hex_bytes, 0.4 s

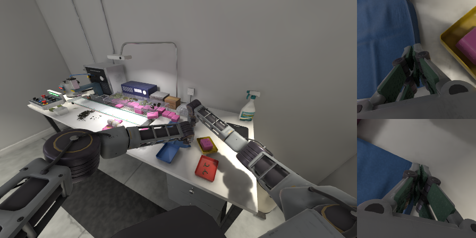R 111 559 748, 6 90 42, 99 -1 -12, 2. L 67 555 576, 15 80 57, 97 -2 -23, 2. Camera 1352, 0 56 83, 100 0 0

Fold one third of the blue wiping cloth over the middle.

90A5FF6596698C973AFFF9285E867160D87167BFED
